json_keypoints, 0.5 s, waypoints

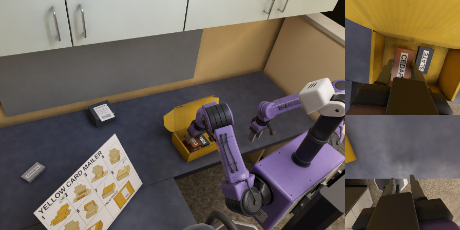R 360 -239 71, 0 0 -100, 1 -100 0, 40. L 523 58 71, 20 -1 -98, -9 -100 -1, 51. Base. Camera -123 793 1188, 53 -47 -71, -57 -81 11
{"right": {"points": [359.7, -238.7, 191.1, 359.4, -209.0, 71.0, 359.8, -269.2, 71.2]}, "left": {"points": [499.2, 59.1, 188.5, 520.1, 22.3, 70.8, 526.5, 92.9, 71.1]}, "base": [0.0, 0.0, 0.000]}

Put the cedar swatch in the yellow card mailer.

{"right": {"points": [359.4, -238.9, 191.6, 359.1, -209.3, 71.5, 359.5, -269.4, 71.7]}, "left": {"points": [499.2, 58.6, 153.3, 520.0, 12.0, 35.7, 528.2, 101.5, 36.1]}, "base": [-0.9, 0.0, -0.001]}
